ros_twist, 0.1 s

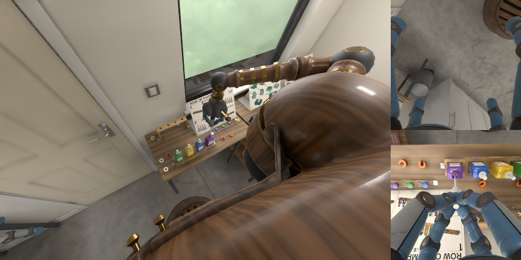R 438 -409 1106, -1 2 -100, 77 64 0, 6, tips 0 -12 180, 13 0 180, 0 13 180, -13 0 179. L 365 515 1194, 0 0 -100, 0 -100 0, 195, tips 0 110 179, 110 0 179, 0 -110 179, -110 0 179. Base. Head -35 55. Camera 92 -41 1737, 47 -33 -82, -57 -82 0

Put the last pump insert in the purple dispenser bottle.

right_twist: {linear: {x: 0.006, y: -0.008, z: -0.084}, angular: {x: 0.00, y: 0.00, z: 0.00}}
right_gripper: {position: 0.000}
right_thumb: {thumb_x: 0.000, thumb_y: 0.000, thumb_z: 0.000}
right_index: {index_x: 0.000, index_y: 0.000, index_z: 0.000}
right_middle: {middle_x: 0.000, middle_y: 0.000, middle_z: 0.000}
right_ring: {ring_x: 0.000, ring_y: 0.000, ring_z: 0.000}
left_twist: {linear: {x: 0.000, y: 0.000, z: 0.000}, angular: {x: 0.00, y: 0.00, z: 0.00}}
left_gripper: {position: 0.195}
left_thumb: {thumb_x: 0.000, thumb_y: 0.000, thumb_z: 0.000}
left_index: {index_x: 0.000, index_y: 0.000, index_z: 0.000}
left_middle: {middle_x: 0.000, middle_y: 0.000, middle_z: 0.000}
left_ring: {ring_x: 0.000, ring_y: 0.000, ring_z: 0.000}
cmd_vel: {linear: {x: 0.000, y: 0.000}, angular: {z: 0.00}}
head: {pan: 0.00, tilt: 0.00}
